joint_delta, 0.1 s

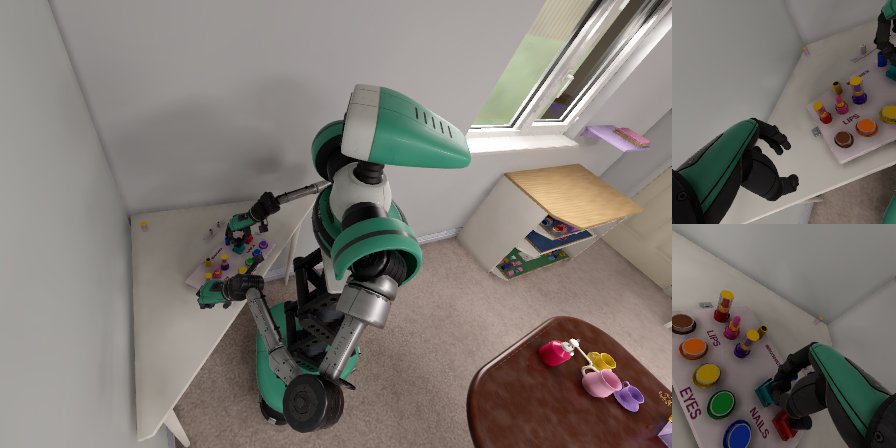R joints -26 34 -13 129 1 -60 38, 325 -214 72, 0 1 -100, 100 -4 0, 12, tips 15 33 124, 24 58 125, 6 61 126, -10 40 61, -21 40 56. L joints 43 51 -78 123 21 -59 55, 375 73 122, 0 0 -100, -90 43 0, 38, tips 15 -21 125, 24 -73 126, 6 -73 126, -10 -40 66, -21 -39 60. Torso joints 356. Base. Camera 292 571 1019, -28 -66 -70, -96 16 23

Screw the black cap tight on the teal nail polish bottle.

R526309472479253332682488t501516495i498495498m500490496r500500497l500500498 L500499500499500500500501t500500500i500500500m500500500r500500500l500500500 B500500500
